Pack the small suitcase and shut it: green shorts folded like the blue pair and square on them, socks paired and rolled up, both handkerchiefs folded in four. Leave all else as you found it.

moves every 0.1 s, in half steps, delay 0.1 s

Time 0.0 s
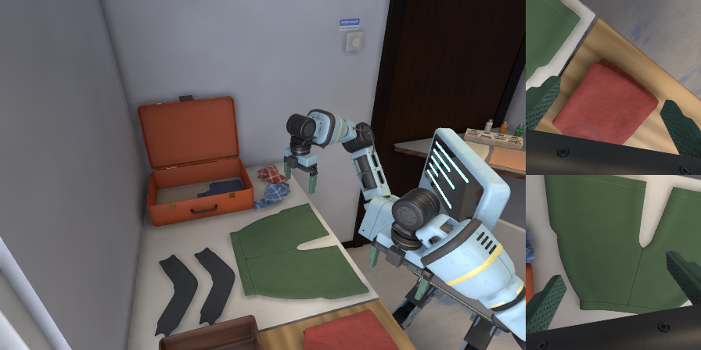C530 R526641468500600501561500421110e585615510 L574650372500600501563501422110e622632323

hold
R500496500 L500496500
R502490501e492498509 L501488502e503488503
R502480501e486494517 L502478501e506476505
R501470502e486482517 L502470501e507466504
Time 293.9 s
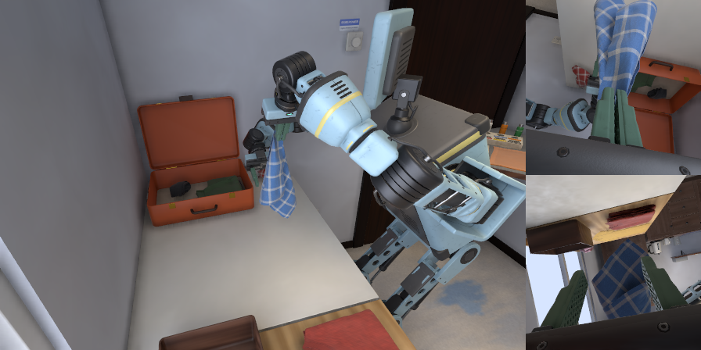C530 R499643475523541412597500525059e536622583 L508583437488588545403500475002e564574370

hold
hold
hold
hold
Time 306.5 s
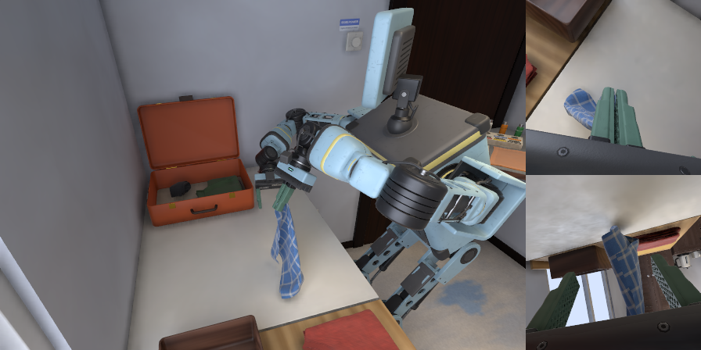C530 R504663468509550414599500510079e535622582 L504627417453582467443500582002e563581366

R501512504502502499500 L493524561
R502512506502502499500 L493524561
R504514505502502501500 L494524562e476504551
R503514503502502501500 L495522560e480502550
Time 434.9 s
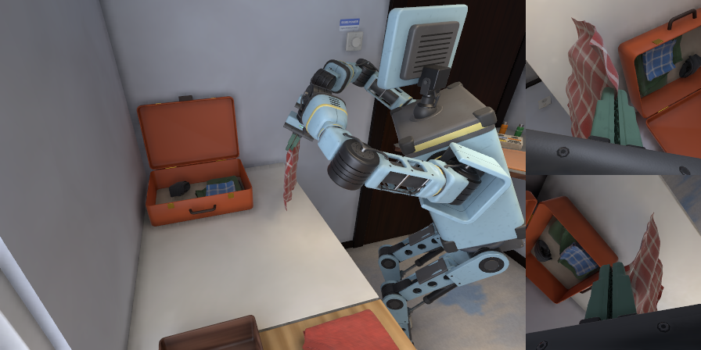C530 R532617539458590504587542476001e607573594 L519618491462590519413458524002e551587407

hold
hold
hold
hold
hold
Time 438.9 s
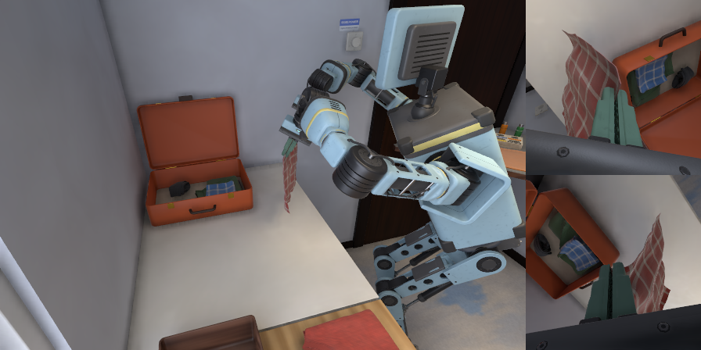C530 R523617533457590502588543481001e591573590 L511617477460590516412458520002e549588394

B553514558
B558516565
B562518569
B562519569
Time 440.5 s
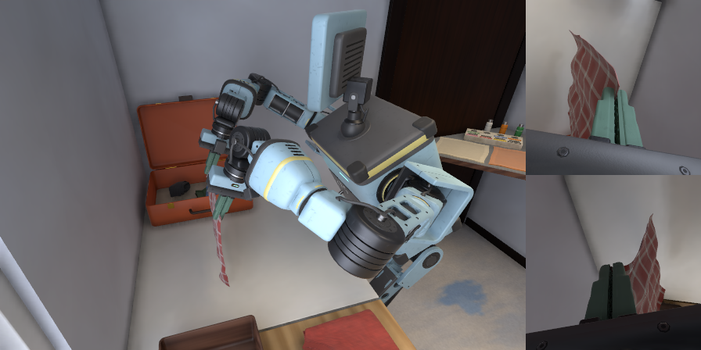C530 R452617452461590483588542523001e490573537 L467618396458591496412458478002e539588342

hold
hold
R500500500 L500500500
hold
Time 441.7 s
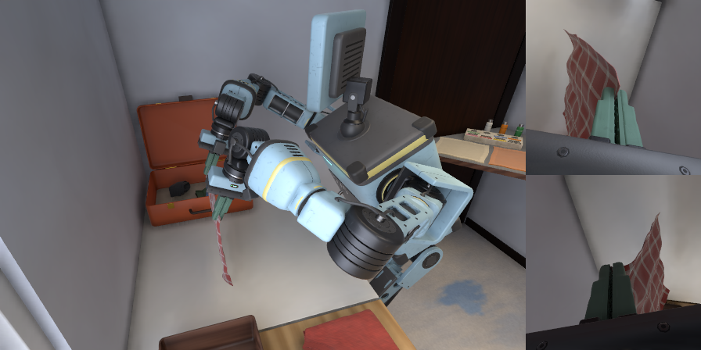C530 R451618452461590483588542523001e490573537 L466618396458591496412458478002e539588342

hold
hold
hold
hold
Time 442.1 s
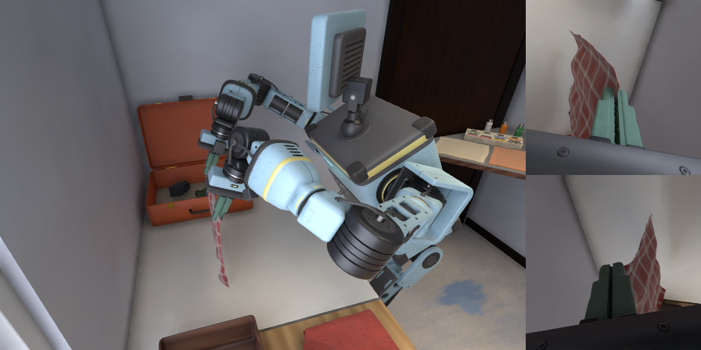C530 R451618452461590483588542523001e490573537 L466618396458591496412458478002e539588342

hold
hold
hold
hold
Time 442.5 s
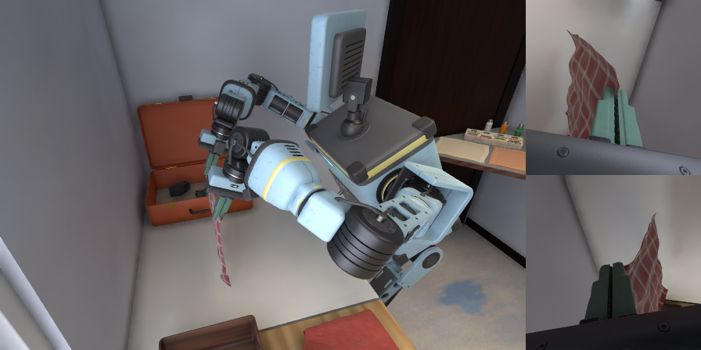C530 R451618452461590483588542523001e490573537 L466618396458591496412458478002e539588342

hold
R483504499 L484504496
R465510494 L464510492
R447516491501500502500 L447516489499500502500
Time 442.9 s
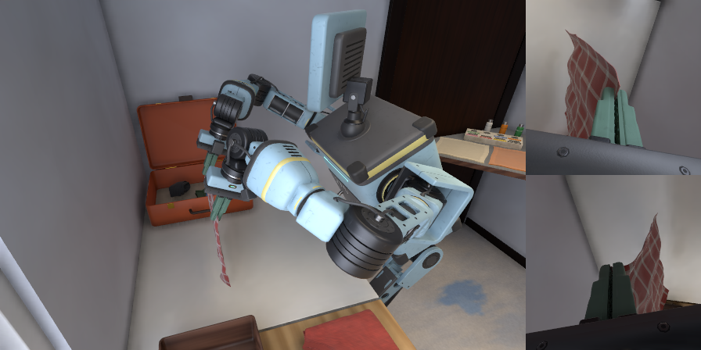C530 R448618451461590483588542523001e489574535 L463619395458591496412458478002e537589344

R436520490 L436520488
R434524491499500504500 L434524489499498504500
R437530492e487522479 L436528490
R447540497499500504500e490520488 L448542495
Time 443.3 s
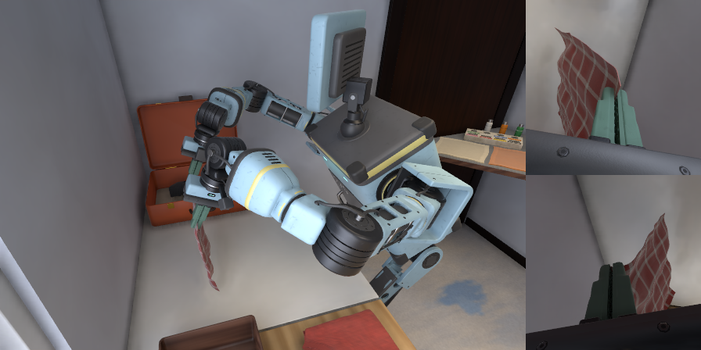C530 R435624449459590483587544523001e486579530 L449624393456590496413456478002e531592348

R463552503 L463554501499500504500
R483564507 L481564506499500502500e494524500
R501564510499500498500 L502564508499500498500
R527556513501500496500 L528556510501498496500
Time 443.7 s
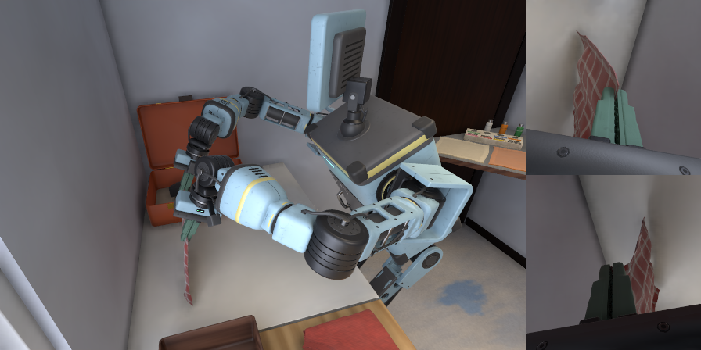C530 R430636450459589482587544523001e483585531 L445636395455589496413456478002e529597349

R549544516502500493500 L550546514502498493500
R562534517502500493500 L561534515502500493500
R563532516502500493500e506496527 L563532516502500493500
R562534517502500493500 L563536514502500493500
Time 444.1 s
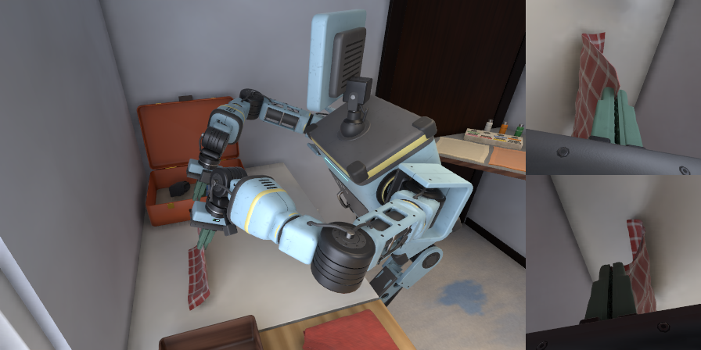C530 R442645453463591483589540523001e484586537 L457645398459591497412460477002e532601344

R560536517502500493500 L561538515501500491500e517508480
R559540515501500491500 L558540514501500491500
R557542516503500491500 L557542514501500491500
R557544514503500491500 L557546514501500491500
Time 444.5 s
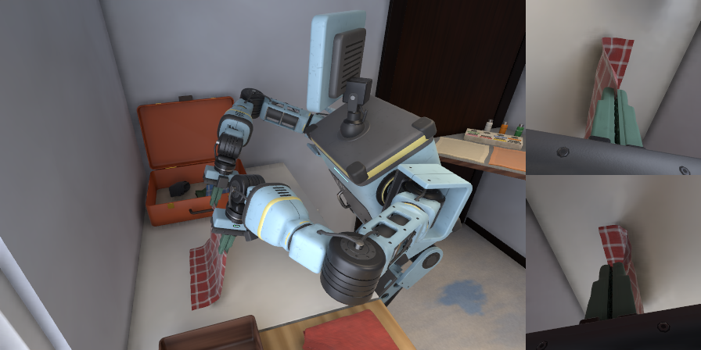C530 R455653457468593484591535523001e484588541 L469653401464593498409465477002e535604341

R555546515503500491500e499510509 L557548514501500491500
R555546515501500491500e500506506 L554544513501498491500
R555544515501500491500e498512507 L557544514501500491500
R557542516503500491500e497514503 L559542515503500489500
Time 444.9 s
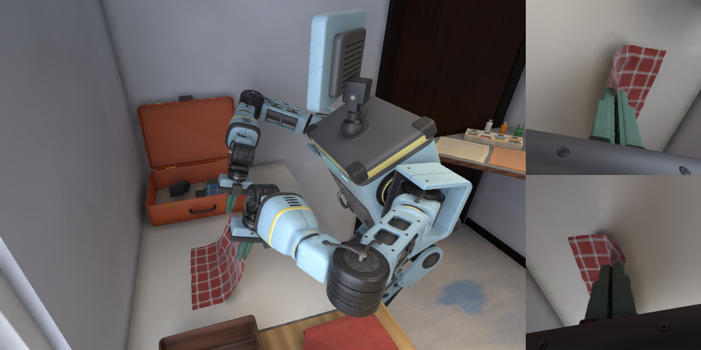C530 R467663460474595486593529524001e484590543 L482663404470595499407470476002e537608338

R562540517505498490500 L561538515503500489500
R562534517503498489500 L561534515502500487500
R563532516502500487500 L563532516504500486500
R566530518504500484500 L566530518504500484500e505512494
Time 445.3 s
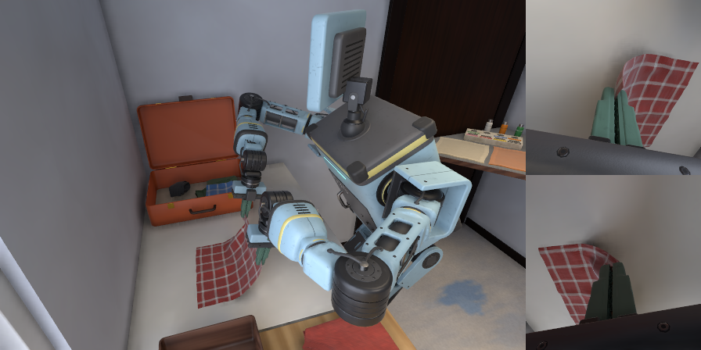C530 R481670463482598488595521525001e483594544 L495670408479598502405480476002e539612337

R564526518506500486500 L565528516504500484500e503508497
R553518515505500488500 L554520513502500487500
R538512509503500491500e499498496 L539512511501500491500
R521506506500500494500 L521506506
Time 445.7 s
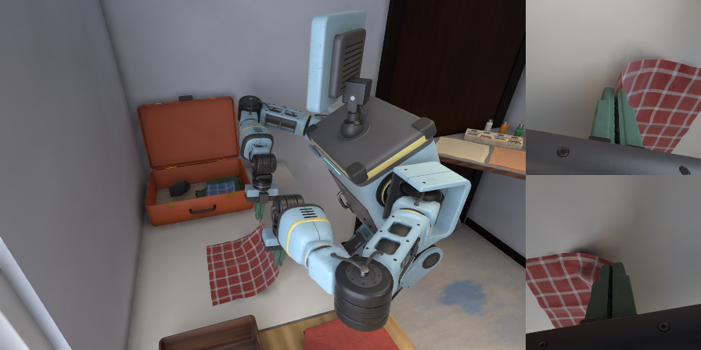C530 R492675467491599491596511525001e482595543 L507675411487599504404489475002e539614336

R507502502 L507502502501500498500
hold
hold
hold
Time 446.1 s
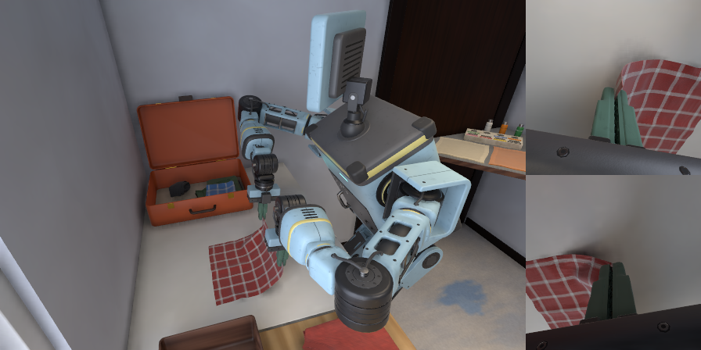C530 R493675467492599490596511525001e483595544 L508675411488599504404490475002e539614336

R491498499508500498500 L491496497501500498500
R482494497513500496500 L482494495502500493500
R470492492519502494500 L472494492501500489500
R462494491523502493500 L464494490503500489500
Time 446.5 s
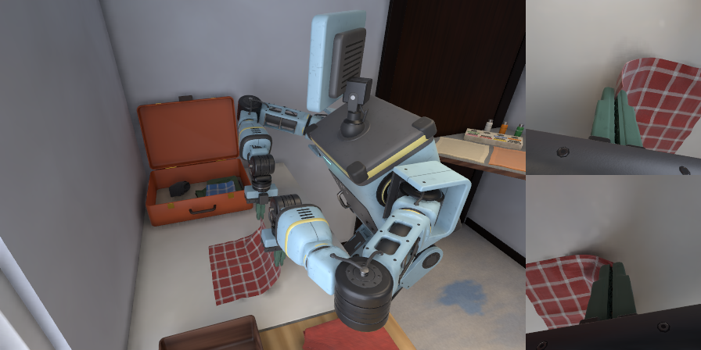C530 R490674466494600499597506525001e482594539 L504674410493600505403494475002e539613337

R457496490523500493500 L457494488505500488500
R453498489522500491500 L452498487504500486500
R450498488520500492500 L448500487504500486500
R446500487518500490500e496506451 L445500485502500487500
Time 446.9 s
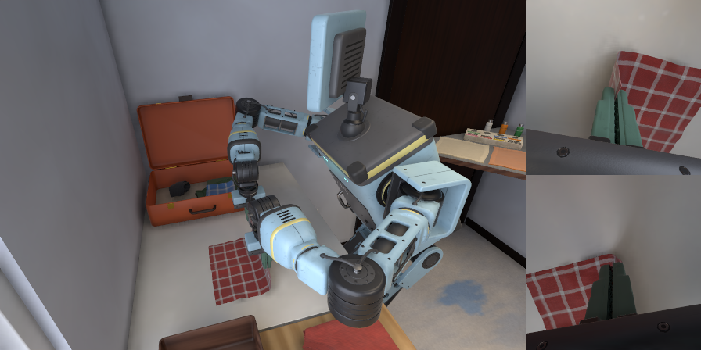C530 R479673464500599516597496525001e480595528 L494673407503600508403505475002e536614339

R443502486518498490500e497508449 L445502485502500487500
R444506488516498491500e497514449 L446504487504500486500
R448512487511500488500 L446510487504500486500
R450516486506500486500 L448518487504500486500
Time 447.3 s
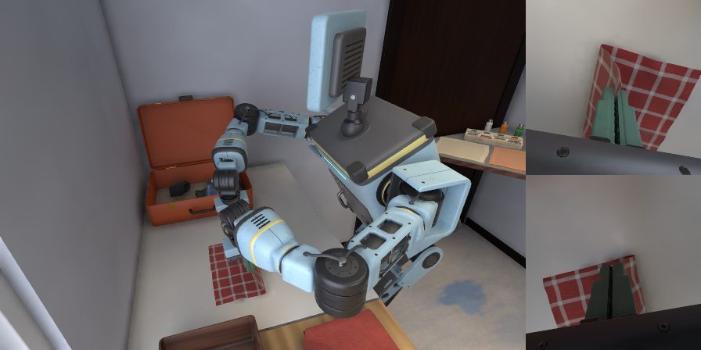C530 R467675461508596527596485525001e479598518 L482674404513599510404516475002e530615345

R450524488504500486500 L450526488504500486500
R450528488502500487500 L452528487505500488500
R455532489503500489500 L454532487503500489500
R457534488503500489500 L455534489503500489500
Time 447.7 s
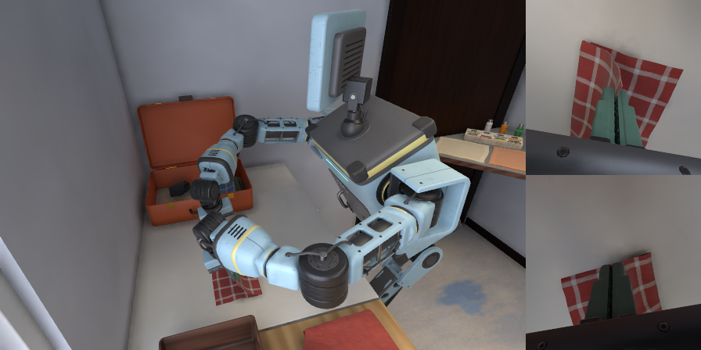C530 R457681458518594530593474524001e479607509 L471681401523596513406526476002e524620354

R457536488503500491500 L457536488501500489500e470514551
R457538490501500491500 L459536489501498491500
R467532493502500493500 L468530491502498493500
R477524494503500495500 L479524494501500496500
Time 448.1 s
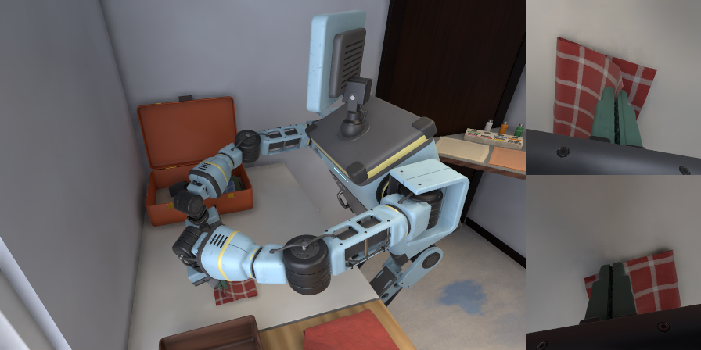C530 R448688456525592531591467524001e482618496 L463688399531594515409533476002e518624365

L489514497
R498504499
L500500500500500500500
hold
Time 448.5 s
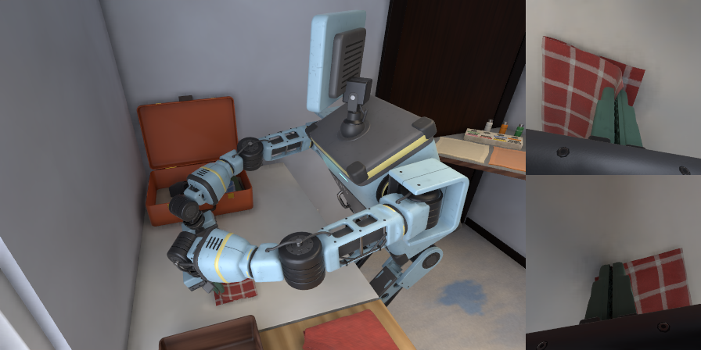C530 R447690456526591532591466524001e483620493 L462690399531594515409534476002e517625367

hold
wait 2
R501500502
hold
hold
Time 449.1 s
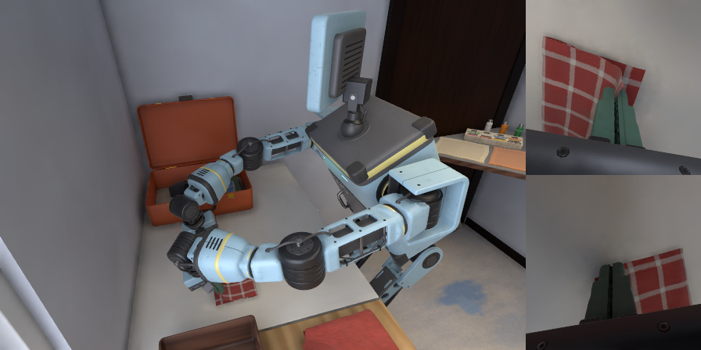C530 R447690456526591532591466524001e483620493 L462690399531594515409534476002e517625367

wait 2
R501506496496502495500 L501506498501500496500
R500510494495502491500 L503510495502500493500
R501510496 L501508496503500495500
R499502498499500498500 L499502498501500498500
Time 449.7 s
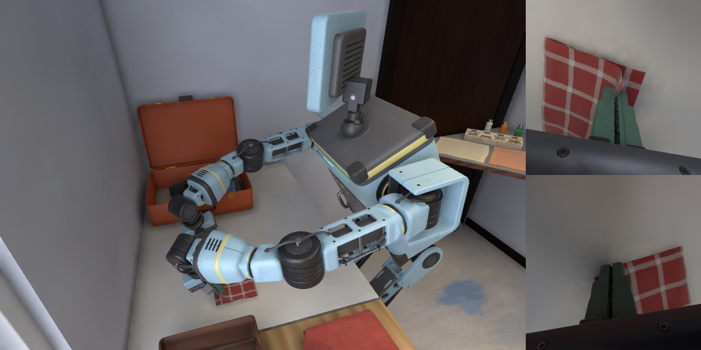C530 R447691455530591530590463523001e485623491 L462691398534593516410537477002e516626369

hold
hold
hold
hold
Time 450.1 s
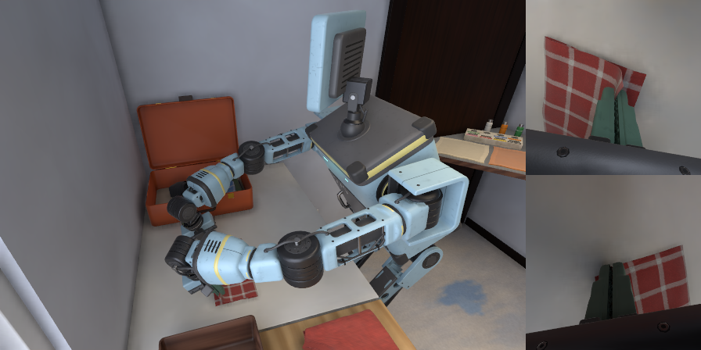C530 R447691455530591530590463524001e485623490 L462691398534592516410538477002e516626369

R500500500500500500522 L500500500500500500522
hold
hold
hold
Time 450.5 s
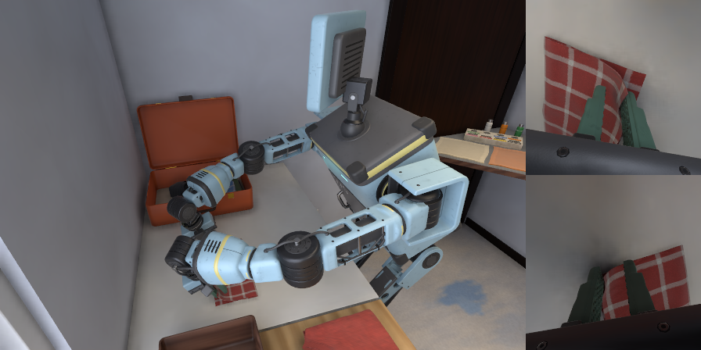C530 R447691455530591530590463524023e485623490 L462691398534592516410537477024e516626369

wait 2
L500498500
R496492495 L493490498
R492480488 L488480495
R490466486 L486468494
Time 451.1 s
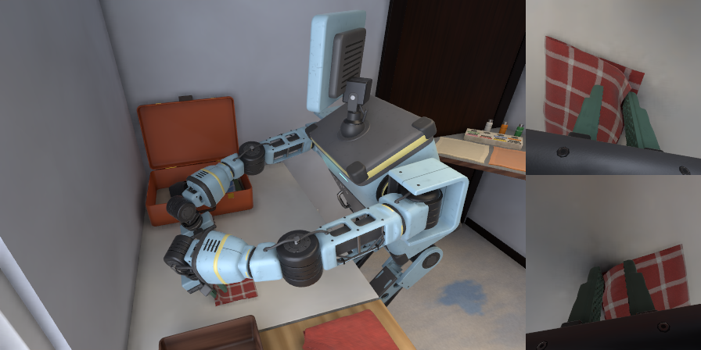C530 R446689454530591530590463524023e486623487 L461689398535592516410538477024e515625371

R486460490498500501500 L488460493
R490468495492502502500 L492464494499500504500
R496478499487504504500 L497476497499500509500
R497482505481506506500e462456581 L499484496499500511500
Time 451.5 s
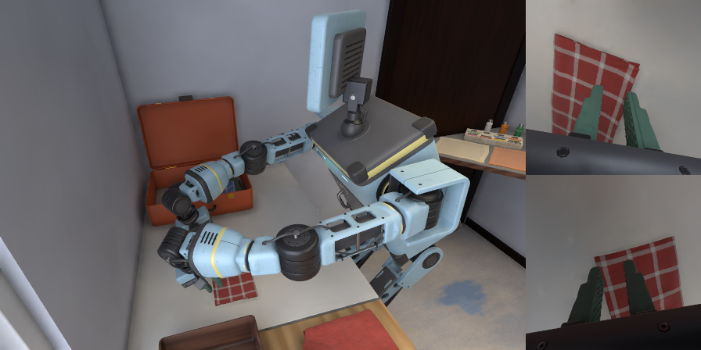C530 R444683452529593525591465524023e484618490 L459682397532594516409535477024e516622369

R498480507475506508500 L499482496498500513500
R498478515473508508500 L503478495498498515500
R500476521471508507500 L507478496498498515500e520478456
R501478523471506507500 L508478498498500515500
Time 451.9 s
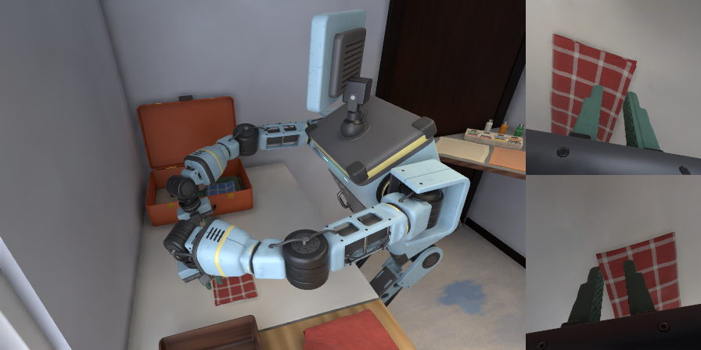C530 R444678455524597505594475525023e479610511 L459678396521597515406524476024e519618361

R501482523475506508500 L508482498500500513500
R503488516483504505500 L508488498501500510500
R502494508492502502500 L504494499
hold
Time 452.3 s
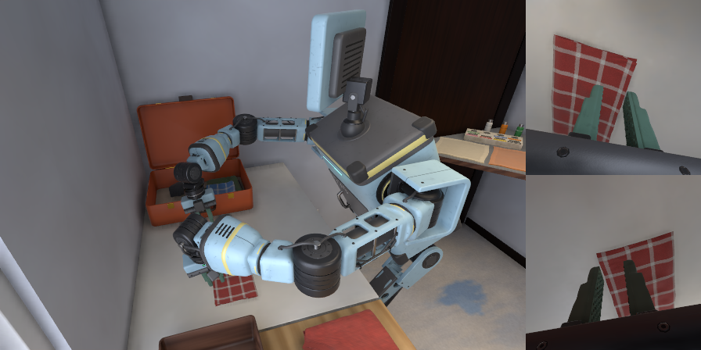C530 R445675458520598491595483525023e478608525 L461675395514598515405517476024e523616355

hold
R498500501
R498498499500498500526 L502500501500498500526
R493496496498490501500 L516498505501490502500
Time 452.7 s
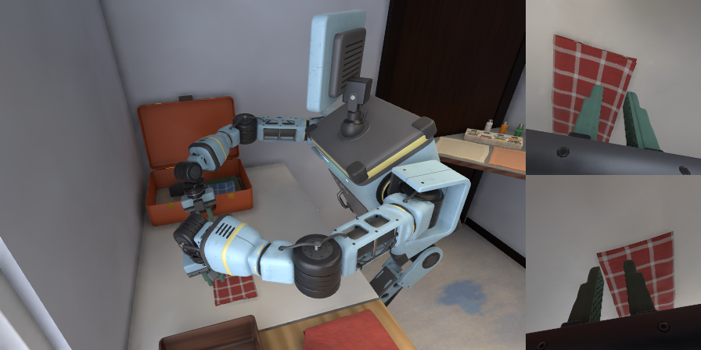C530 R444675458520598491595483525032e478608525 L461675396514598515405517475026e523616355

R487494491499482502500 L530494510501480504500
R481494487499474504500 L542492514502472506500
R480492483500468506500 L550492520502468508500
R483494480500464506500 L549494525503466510500
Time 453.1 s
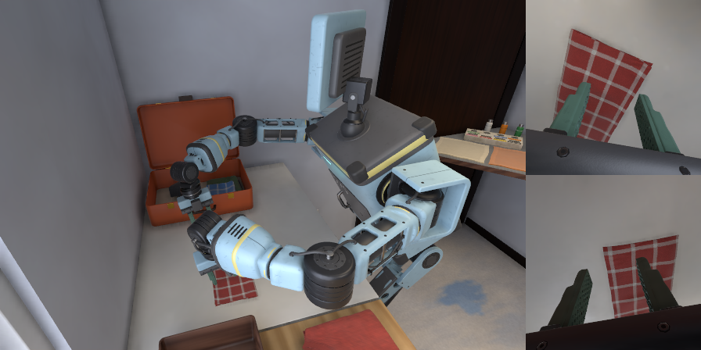C530 R440674456519598494590486542049e478609519 L469674399506598517410513458050e529616346

R489494476500464506500 L546494526505464509500e536492462
R492496475500466506500 L541496525504464507500
R496498474500466506500 L537498526504464507500
R501502475498466507500 L531502526502466508500
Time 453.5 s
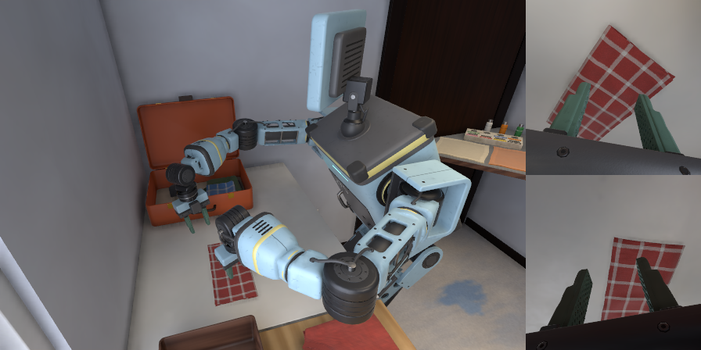C530 R439673451515599498576489564049e479609511 L478673404495598520424509436050e536615339

R504500474498466507500e504494480 L527502525503466510500
R508500470497466505500e505492475 L521502527502466512500
R512502465497468505500 L518504530502466512500
R516506462497468505500 L515506535502466514500
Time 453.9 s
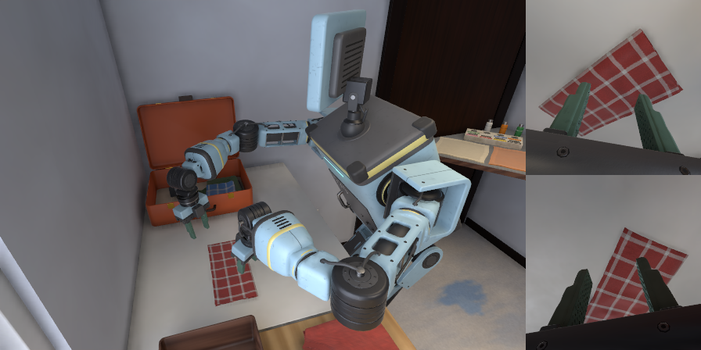C530 R440673444511599500557494582049e480608506 L483673410481596519442504419050e538615337

R519508461497466505500 L514508538502466514500
R521508460497466505500 L512508538502466512500e481502518
R521508460497468505500 L509508537502466512500e474500525
R522508462497468503500 L505508536502466514500
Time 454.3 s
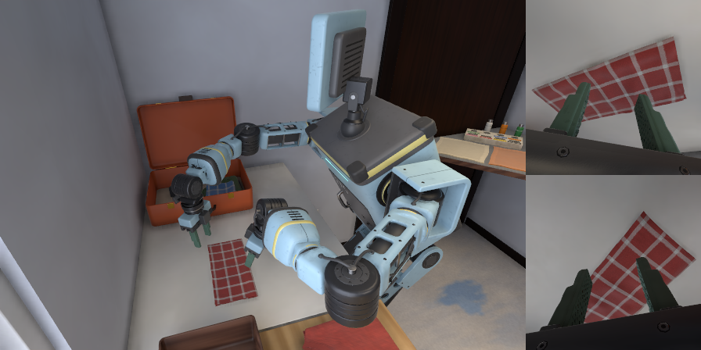C530 R445674435508600500536497593049e481609500 L486675419467594513464501407050e534615341

R521510466497466503500 L502510533502464514500
R522508470497466505500 L498510528502464512500
R528514475497466505500 L495512525502466512500
R535520479499466502500e503500495 L491518524502466512500
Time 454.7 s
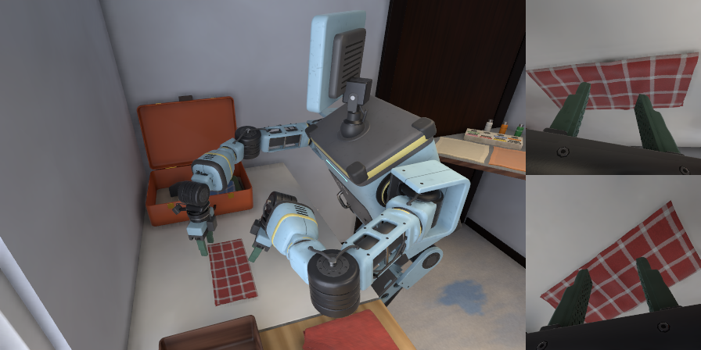C530 R450677429505600500510500599049e482611497 L486677425456590504489500401050e528619348

R546526480501466502500 L486524523501466510500
R554532486501466502500 L481530518499464511500
R555534494500468500500 L477530513499466509500
R544528501498474501500 L479524506498474507500
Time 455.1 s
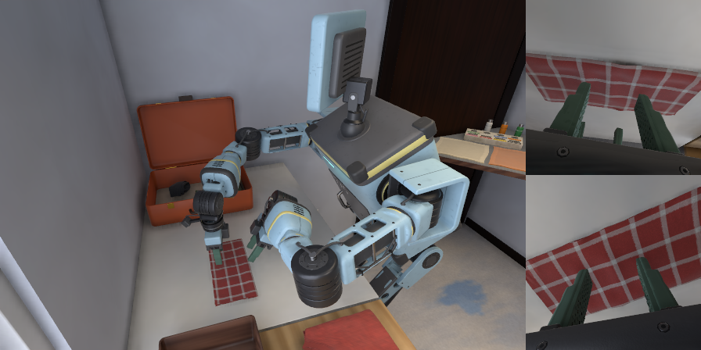C530 R461683426504600501485500599049e482612497 L482683429450586492515500401050e522626358

R534522502498482501500 L482518501500482506500
R517512501500490500500
R504504501
R500500500 L500500500500500500500
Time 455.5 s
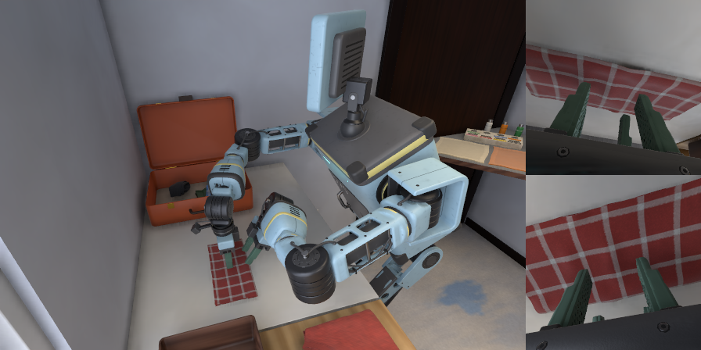C530 R465686426503600501476500597049e481613499 L480685429448585488523500403050e521628361

hold
R500502500 L500504500
R498510499 L498512499
R494522495 L495522497500498500500e500504500
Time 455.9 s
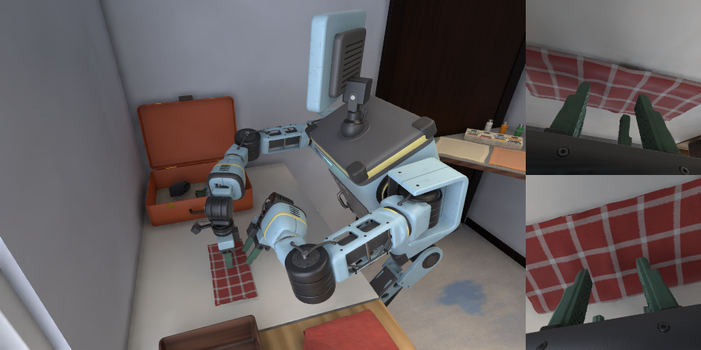C530 R465687426504600501476500597049e481614499 L479686429448585488523500403050e521628361

R494532495500498500500 L494530495
R497536497e504512486 L495534497
R498532499e503510491 L499532498
R499522498e501514498 L499522498
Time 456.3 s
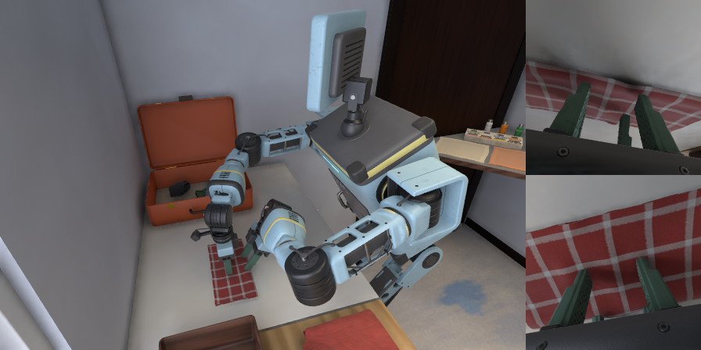C530 R464694425504600501475500597049e482617496 L478693429448585487524500403050e521631361

R501512502e499506498 L500512500
Re500502500
hold
hold
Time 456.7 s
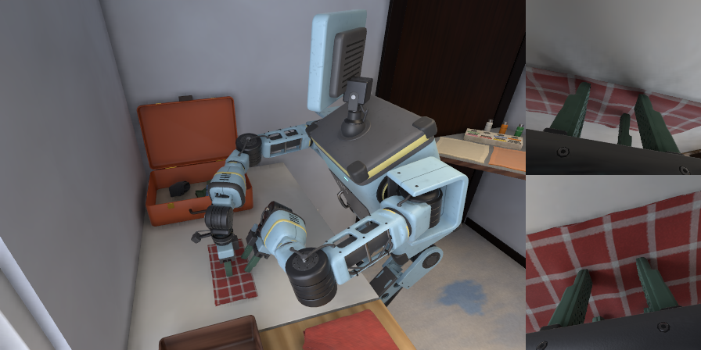C530 R464694425503600501476500597049e482618496 L478693429448584487524500403050e521631361

R500508500500500500490 L500508500499500498490
R500508500500500500490 L500508500499500498490
R500506500502500499490 L499508498499500498490
R500506500501500498490 L499510498499500498490
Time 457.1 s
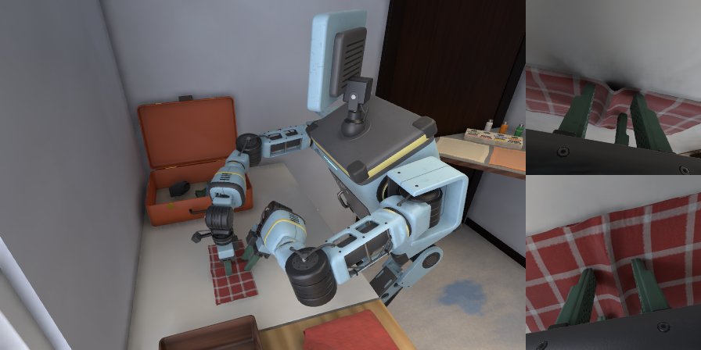C530 R464694425503600501475500597034e482618496 L478693429448584487524500403031e521631362

R501508502499500498490 L499508498499500498490
R501508502500500500490 L499508498499498498490
R501508502502500499490 L499510498499498498490
R500508500501500498490 L501510498499500498490
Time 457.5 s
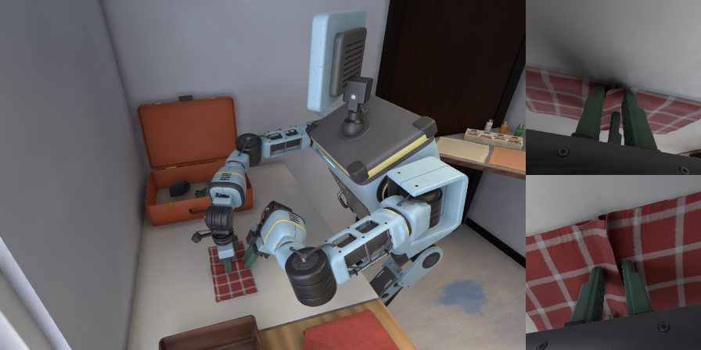C530 R465694425503600501475500597015e482618496 L478693429448584487525500403012e521632362

R499508502501500498492 L501508498499500498494
R499508502500500500494 L499510498499500498495
R499508502
hold
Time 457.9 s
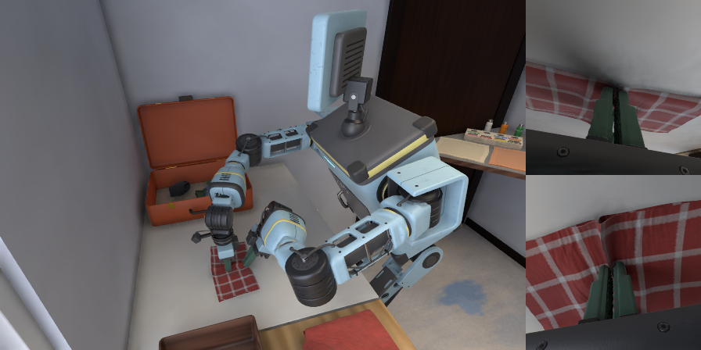C530 R465694425503600500475500597003e482618497 L478693429448584487525500403004e521632362

hold
hold
hold
hold
hold
hold
hold
L500510500501500498500
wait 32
R500492500 L500494500
R500474500 L500476500
R498452501 L500452500
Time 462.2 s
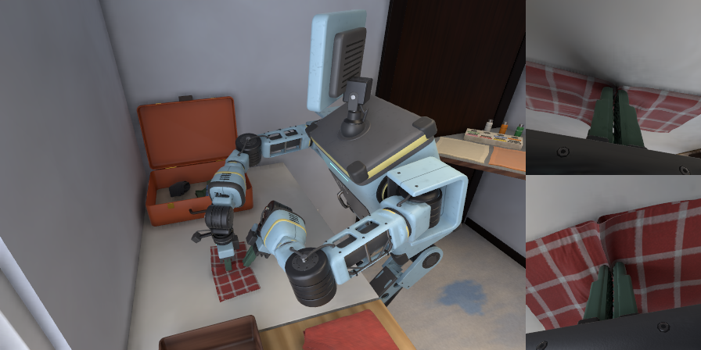C530 R464692425503600501475500597003e482617497 L478691429449585487525500403004e521631361

R501440502 L502440499e496464493
R502436499 L502438499e494460495
R500438500 L500438500
R500438500e501462504 L501436502
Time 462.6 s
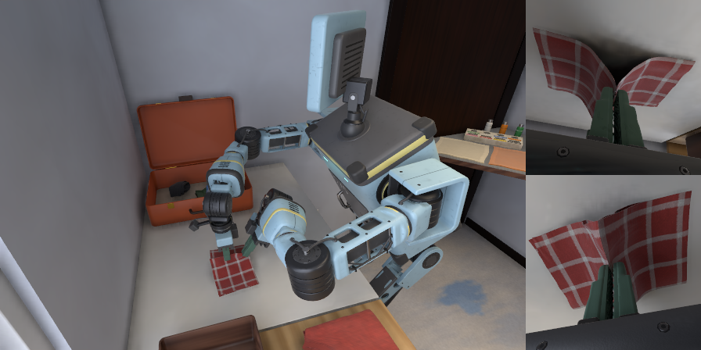C530 R465679425503600501475500597003e481610499 L478678429448585487524500403004e520623360

R500436500e502460501 L501436502
R500438500e503466503 L502438501
R500440500500502500500e503470503 L502442499500502500500
R499452502500512500500e502472501 L498452501500512500500
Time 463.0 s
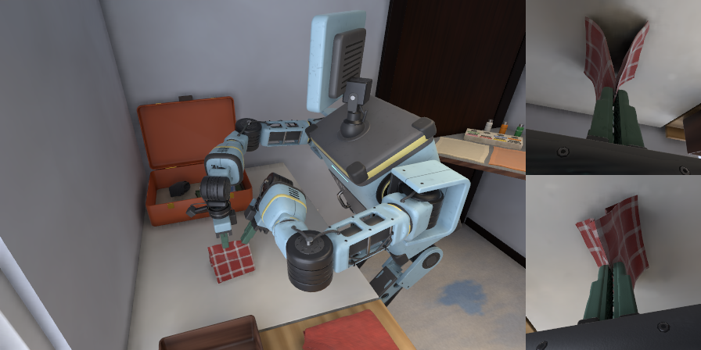C530 R464666425503600501476500597003e482602499 L479664429448585487524500403004e520616360

R497462505500522500500 L495462504500522500500
R495472510501526498500 L493472504499526498500
R491472513499528498500 L491472505500528500500
R487474519500530500500 L489472505500530500500
